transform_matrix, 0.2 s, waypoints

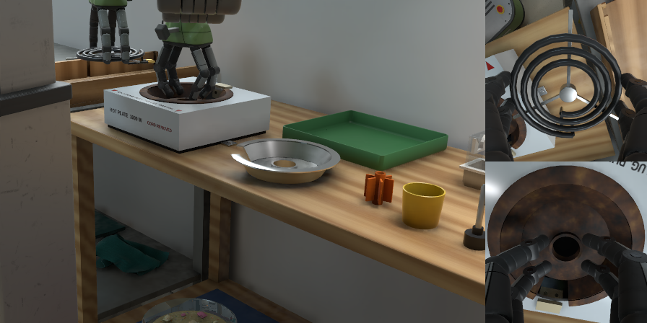R 521 129 79, 0 -1 -100, -3 100 -1, 38, tips 18 -27 147, 18 27 147, -18 27 147, -18 -27 147. L 533 335 131, 0 0 -100, 61 79 0, 124, tips 19 70 147, 18 -70 146, -18 -72 147, -18 69 147. Base. Camera -589 -649 384, 82 48 -31, 51 -86 4
right matrix: -0.999 -0.033 -0.003 0.521 -0.033 0.999 -0.006 0.129 0.004 -0.006 -1.000 0.079; gripper: 0.038; thumb: 0.018 -0.027 0.147; index: 0.018 0.027 0.147; middle: -0.018 0.027 0.147; ring: -0.018 -0.027 0.147
left matrix: -0.795 0.607 -0.001 0.533 0.607 0.795 0.001 0.335 0.001 0.000 -1.000 0.131; gripper: 0.124; thumb: 0.019 0.070 0.147; index: 0.018 -0.070 0.146; middle: -0.018 -0.072 0.147; ring: -0.018 0.069 0.147
base: 0.000 0.000 0.000

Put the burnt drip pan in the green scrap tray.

right matrix: -0.999 -0.034 0.001 0.521 -0.034 0.999 -0.002 0.130 -0.001 -0.002 -1.000 0.064
left matrix: -0.795 0.607 0.000 0.533 0.607 0.795 0.002 0.335 0.001 0.001 -1.000 0.131; gripper: 0.109; thumb: 0.017 0.037 0.151; index: 0.020 -0.018 0.148; middle: -0.017 -0.019 0.150; ring: -0.016 0.017 0.148
